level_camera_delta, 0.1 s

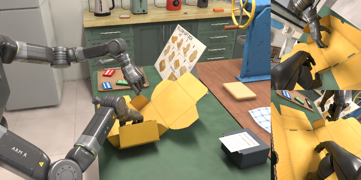R -42 671 846, 1 100 0, 57 -1 82, 76, tips 15 1 124, 23 92 125, 6 92 125, -10 40 66, -21 39 60. L -15 578 1009, 25 95 21, -40 -10 91, 14, tips 18 -26 106, 18 -67 108, 6 -43 74, -10 -40 66, -22 -39 60. Base. Camera 688, -1 49 87, 100 3 0

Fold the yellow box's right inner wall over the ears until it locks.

R500510496499501501506t499497500i500500500m499504501r500500500l500500500 L507518507500500500497t500497500i500503500m499500500r500500499l500500500 B500500500
